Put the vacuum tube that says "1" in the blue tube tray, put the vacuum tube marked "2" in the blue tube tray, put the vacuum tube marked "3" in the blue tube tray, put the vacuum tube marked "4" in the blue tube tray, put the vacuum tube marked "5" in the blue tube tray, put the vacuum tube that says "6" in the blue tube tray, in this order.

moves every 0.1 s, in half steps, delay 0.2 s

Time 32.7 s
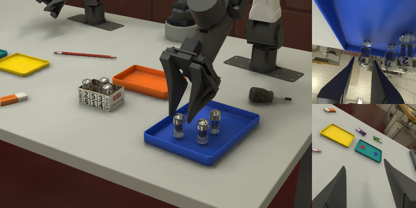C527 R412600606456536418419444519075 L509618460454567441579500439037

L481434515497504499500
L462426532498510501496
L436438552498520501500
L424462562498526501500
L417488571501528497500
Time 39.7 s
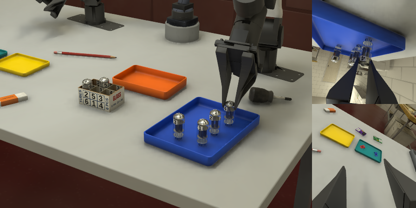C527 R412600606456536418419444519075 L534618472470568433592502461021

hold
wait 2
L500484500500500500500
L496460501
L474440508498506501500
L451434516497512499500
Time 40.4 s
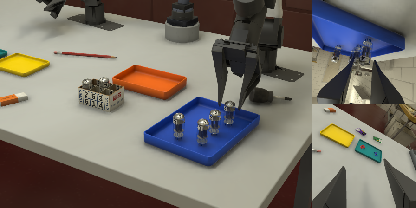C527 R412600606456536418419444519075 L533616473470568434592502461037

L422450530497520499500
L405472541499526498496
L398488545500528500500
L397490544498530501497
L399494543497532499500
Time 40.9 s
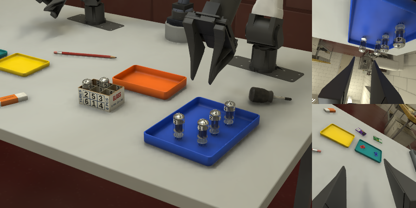C527 R412600606456536418419444519075 L517607479460568438585502447033

L400496542497534499500
L399496543497534499500
L398496545497534499500
L396498549497532499500
L399504547498528501500
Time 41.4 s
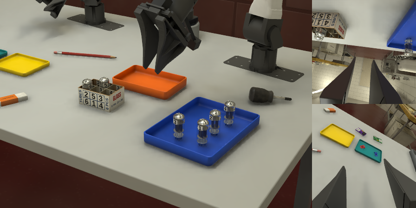C527 R412600606456536418419444519075 L490606492443567453564501423032

L409514543498526501500
L423524536497520499500
L452532525499512498500
L478534514501504497500
L494522506
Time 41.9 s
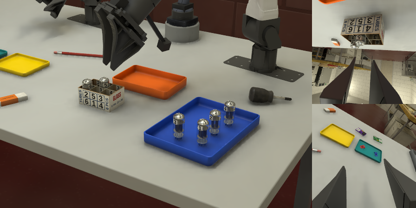C527 R412600606456536418419444519075 L471610502436568464549500413032

L498512501
hold
hold
L499514503
L496524505
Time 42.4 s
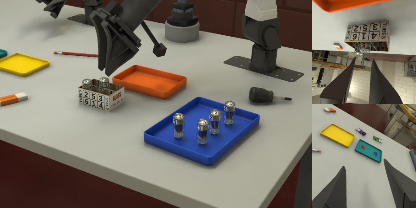C527 R412600606456536418419444519075 L470612502436568464548500412032

L498530504
L499528503
L500522500
L500516500
hold
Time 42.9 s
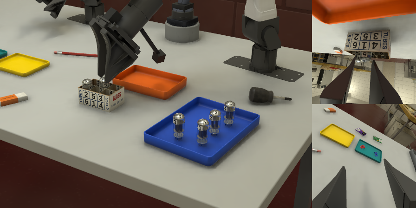C527 R412600606455536418419444519075 L469617503436568465548500412032

hold
hold
L500506500502500499496
hold
L499504503500500500496
hold
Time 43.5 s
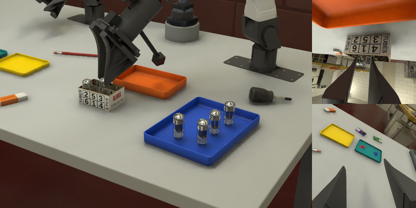C527 R412600606456536418419444519075 L470618503436568465548500412028

L502502499500498500496
hold
L500502500500500500496
hold
hold
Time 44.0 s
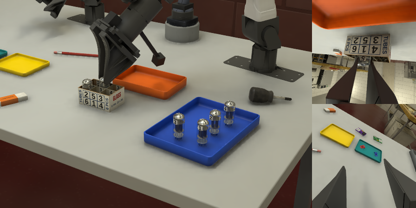C527 R412600606456536418419444519075 L469618503436568465548500412021

hold
L499480498
L496456498498500501500
L494432499
L500418493498498504500
L518416481499494503500
L543422464499488503500
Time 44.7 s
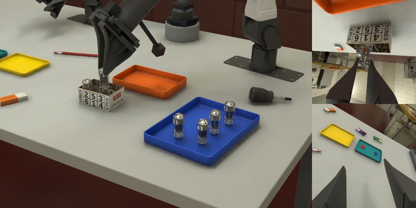C527 R412600605456536418419444519075 L470609502436568464548500413021

L573452447501480502500
L592480440502476499500
L599496440503474498500
L600500441503472501500
L599500442501472502500
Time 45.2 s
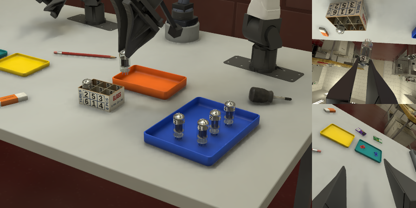C527 R412600605456536418419444519075 L487599490443568455562501422021

L592504444501472502500
L587514443501474502500
L584528445501474502500
L570546454501478502500
L553558468501482502500
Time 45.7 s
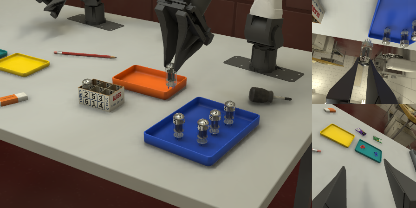C527 R412600606456536418419444519075 L509602475455568443580502440021

L528556481500490500500
L510542493
L501524497
hold
hold
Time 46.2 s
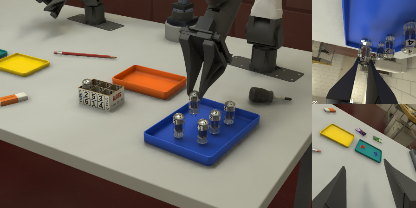C527 R412600605456536418419444519075 L516613471460568439585502447021

hold
L499514498
L499524498
L500530500
L500526500
L499520498
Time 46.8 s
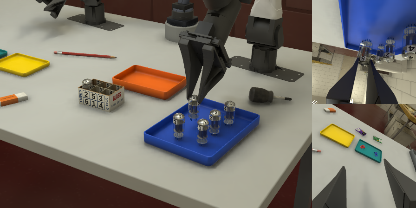C527 R412600606456536418419444519075 L516615471460568439585502447021

L501516497
L502510499
hold
hold
L502510503504500499516
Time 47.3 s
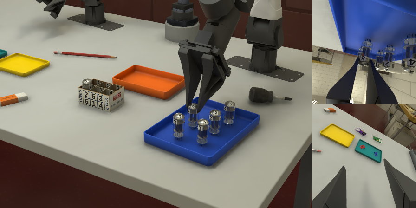C527 R412600606456536418419444519075 L516618470460567438585502447021

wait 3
L502506503
hold
hold
L501482502500500500500
L497458499500502500500
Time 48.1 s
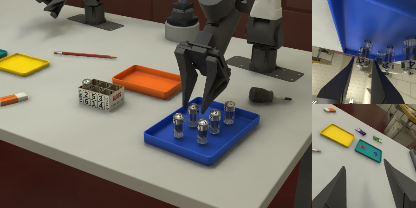C527 R412600606456536418419444519075 L516619470460568439585502447037

L476436507498506501500
L446430516498512501496
L417446538498520501500
L402468550499524498500
L398486560499528498500
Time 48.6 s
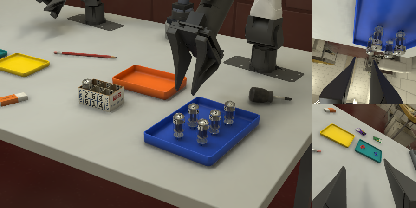C527 R412600605456536418419444519075 L507607474455568442580502440033

L400494559499528498500
L401500558499528498500
L396502556498530497500
L396506554499528498500
L397508551497526499500
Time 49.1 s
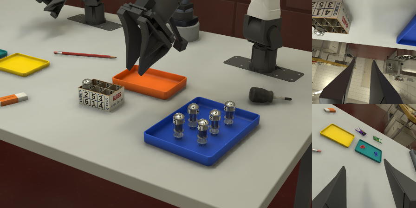C527 R412600606456536418419444519075 L482605488443568454563501422033

L409514543497522499500
L420520536497518499500
L448532522499512498500
L476538514
L492528505
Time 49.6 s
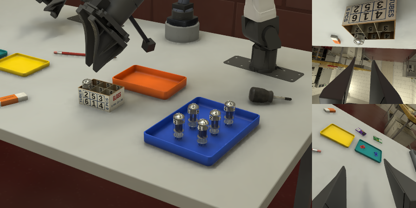C527 R412600606456536418419444519075 L463609498436568464549500413033

hold
hold
hold
L501514504
L498522508501498497500
L500528507
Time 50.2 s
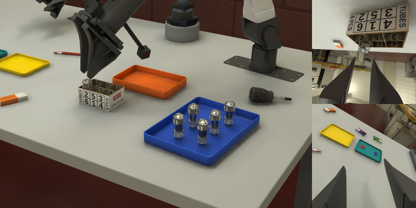C527 R412600605456536418419444519075 L461612499435568465547500412033

L499528503
L500524500500500500500
L500518500
L499512503
L501508502
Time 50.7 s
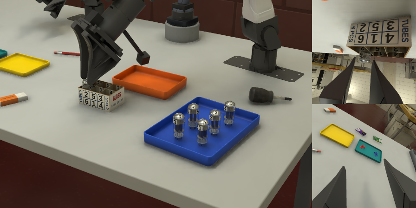C527 R412600606456536418419444519075 L461618500436568465548500412033

hold
L501506502500500500496
hold
L501506502502500499496
hold
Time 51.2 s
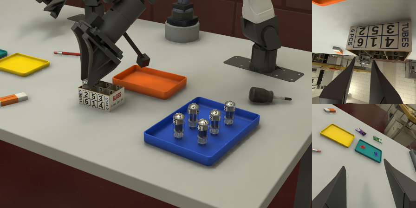C527 R412600606456536418419444519075 L461618500436568465548500412030

L499504503500500500496
hold
L500504500500500500496
hold
hold
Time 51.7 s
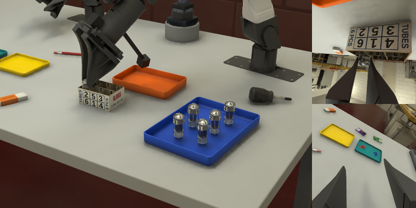C527 R412600606456536418419444519075 L461618500436568465548500412022

hold
L498478501
L497450499
L498422497499498503500
L506410494
L539416486499492503500
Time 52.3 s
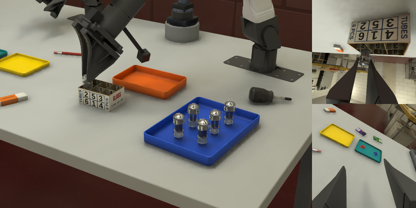C527 R412600606456536418419444519075 L461612500437569465548500412021

L577436476500484500500
L602462466499478498500
L615486463499474498500
L619500462502472499500
L622502463502470499500
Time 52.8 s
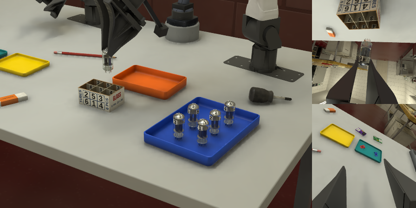C527 R412600605456536418419444519075 L479599493441568456559499420021

L623500465502472499500
L622500467503474501500
L621512466501474502500
L614526466498474501500
L593546475500478500500
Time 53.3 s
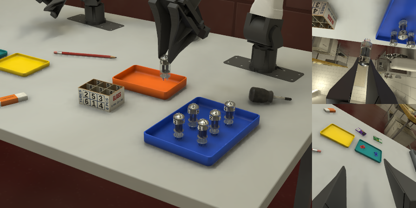C527 R412600606456536418419444519075 L508600484454568443577500436021

L567554482501484502500
L538552492501490502500
L516542499
L504526499
L500514500
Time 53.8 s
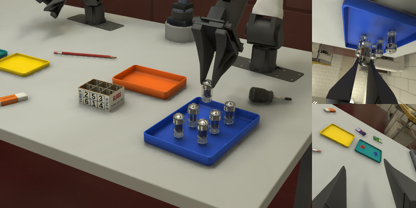C527 R412600606456536418419444519075 L524611480462568438585500447021

hold
hold
L500514500
L498524501
L498530501
L498526501500500500500
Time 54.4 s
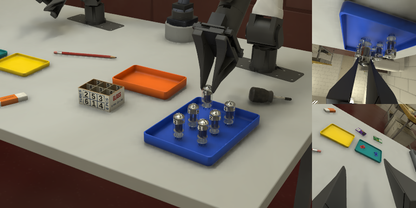C527 R412600606456536418419444519075 L523613480461568438585500447021

L498520501
L498516501
L497510499
hold
hold
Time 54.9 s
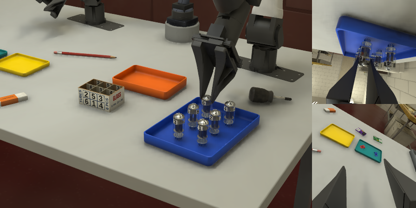C527 R412600606456536418419444519075 L523618480461568438585500447021

hold
L503508505503500498516
hold
hold
hold
L501494502
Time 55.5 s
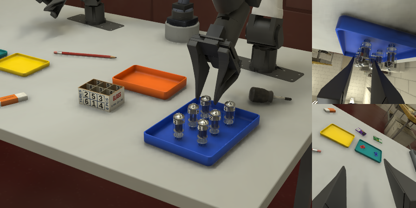C527 R412600606456536418419444519075 L523618480461568438585500447037

L499470498500500500500
L501440502498500501523
L506414513
L515406531
L527412545
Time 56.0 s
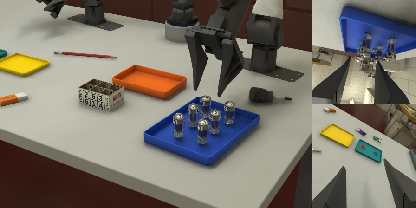C527 R412600606456536418419444519075 L523612480461568438585500447059

L529434548
L523456538
L514474524
L507486510
hold
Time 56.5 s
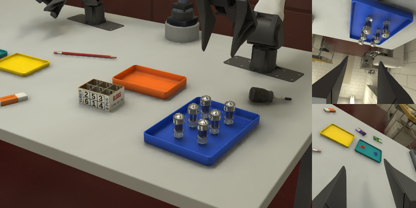C527 R412600606456536418419444519075 L529595490461568438585500447060

hold
L500494500
hold
hold
hold
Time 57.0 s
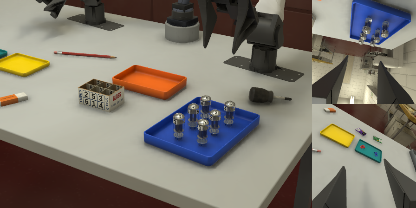C527 R412600606456536418419444519075 L529595490461568438585500447060

hold
hold
hold
hold
hold
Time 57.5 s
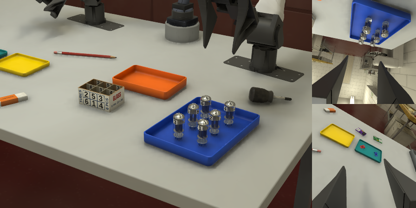C527 R412600606456536418419444519075 L529595490461568438585500447060

done
